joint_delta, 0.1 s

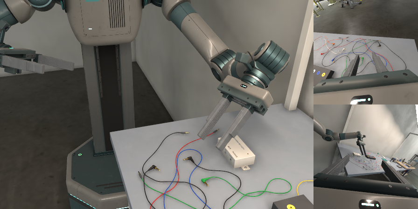R joints 22 66 -25 133 -86 20 -40, 540 -172 214, 53 85 -7, 81 -48 34, 128. L joints 53 24 -15 74 -109 88 -46, 798 198 94, 35 -69 -64, -90 -42 -3, 50. Torso joints 655. Camera 1389 -68 564, -85 18 -50, 21 98 0

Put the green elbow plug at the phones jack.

R499500500500502500498500 L588457440293498527355500
